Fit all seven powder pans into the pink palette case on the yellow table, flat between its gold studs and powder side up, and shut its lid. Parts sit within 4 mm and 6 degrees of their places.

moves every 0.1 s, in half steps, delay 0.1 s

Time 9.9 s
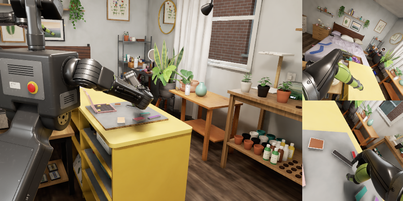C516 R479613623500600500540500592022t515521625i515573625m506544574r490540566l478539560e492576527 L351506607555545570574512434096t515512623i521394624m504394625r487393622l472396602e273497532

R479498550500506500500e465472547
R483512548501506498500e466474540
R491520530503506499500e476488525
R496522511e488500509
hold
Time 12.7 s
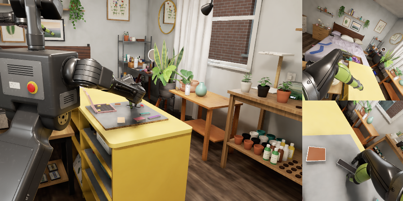C516 R475621634500600499545501589022t515521624i515573625m506544574r490540566l478539560e483572538 L351506607555545570574512434096t515512623i521394624m504394625r487393622l472396602e273497532

Rt500499500
hold
Ri500500501
hold
Rt500512500i500489500
Ri501487500
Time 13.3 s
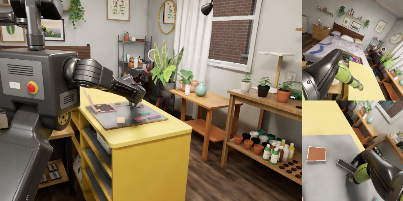C516 R474621634500600499545501589023t515521625i515573626m506543574r490540566l478539560e483572538 L351506607555545570574512434096t515512623i521394624m504394625r487393622l472396602e273497532

Rt500512500i501486500
Rt501505498i501492498
Rt501512496i502485495m500500498r500500497l501500498
Rt502520492i503478491m500500497
Rt502521493r500500497l501500497
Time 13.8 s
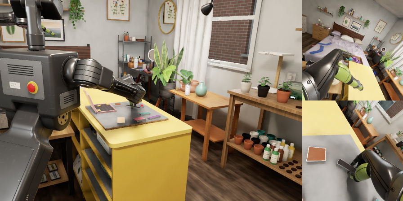C516 R475621634500600499545501589007t515531624i515563625m506544573r490540565l479539559e483572538 L351506607555545570574512434096t515512623i521394624m504394625r487393622l472396602e273497532

Rt502521493i504479492m500500497r500500497l501500497
Rm500500497r500500497
Rm500500497r500500497l501500498
Rt502520493m500500497r500500497l500500498
hold
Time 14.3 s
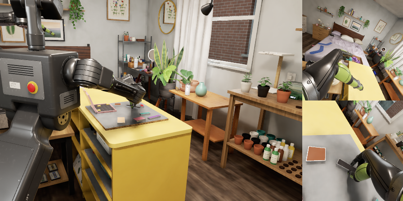C516 R475621634500600499545501589006t515532624i516563626m506544569r490540560l480539555e483572537 L351506607555545570574512434096t515512623i521394624m504394625r487393622l472396602e273497532

Rm500500497r500501497l500500498
R499490497
R496474495500496500500m500500497l500501498
R489456491501488498500
R476446481500476500500m500501498r499501499
R460450469500468500500
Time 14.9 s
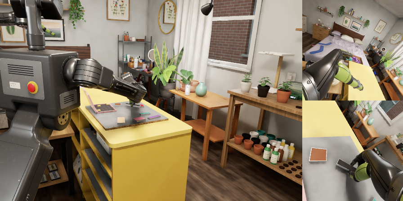C516 R473617633500600499542500591006t515532624i517563626m506544564r490541557l479540552e485571537 L351506608555545570574512434096t515512623i521394624m504394625r487393622l472396602e273497532

R445460460500464500500t503520493m500501499l500501499
R433472455500462500500r500501499
R430480453500462500500
R430486453499462502500e509512485
R428490452499460502500
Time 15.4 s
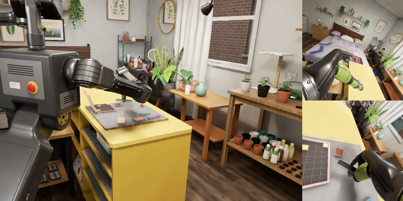C516 R458607624501600500510500599007t515532624i517562626m506545563r490542556l478541551e491570532 L351506607555545570574512434096t515512623i521394624m504394625r487393622l472396602e273497532

R428494452500460500500
R430500453500462500500
R437514457497464501500
R449530465499466502500
R465536477500474500500
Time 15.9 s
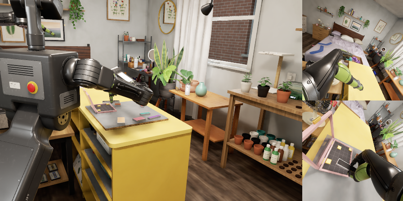C516 R439608612501600500475501597007t515532624i517562626m506545563r490542556l478541551e492572530 L351506607555545570574512434096t515512623i521394624m504394625r487393622l472396602e273497532

R485536486500486500500
R496526495499494502500
hold
hold
hold
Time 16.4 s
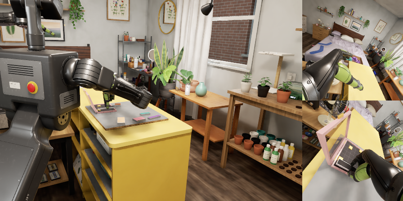C516 R434615609500600499462501593007t515532624i517562626m506545563r490542556l478541551e491576528 L351506608555545570574512434096t515512623i521394624m504394625r487393622l472396602e273497532

R499500497502500501500
R498504499503498502500
R501506498503498502500
R501508498
R501506498
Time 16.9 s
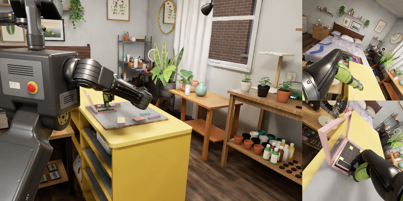C516 R434617609499600501461499592007t515532624i517562626m506545563r490542556l478541551e492576527 L351506607555545570574512434096t515512623i521394624m504394625r487393622l472396602e273497532

R501504498
R501502498t504520493r500501500l500501500
R501504498
R501504498
R501504498
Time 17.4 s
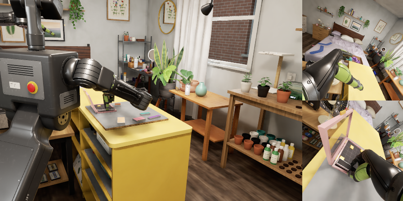C516 R434619609499600501461499592007t517532624i517562626m506545563r490543556l478542551e491577527 L351506607555545570574512434096t515512623i521394624m504394625r487393622l472396602e273497532

R501498498
hold
hold
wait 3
R502496497503494499500
R502496497504490500500
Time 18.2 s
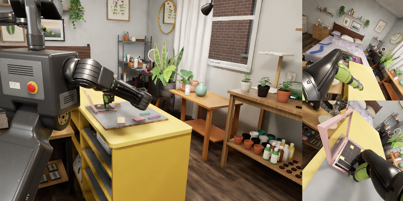C516 R434619609499600501461499592007t517532624i517562626m506545563r490543556l478542551e491577527 L351506608555545570574512434096t515512623i521394624m504394625r487393622l472396602e273497532

hold
hold
hold
Rt501515495i501484495
Rt500505499i500495499
Rt500499500i500501500
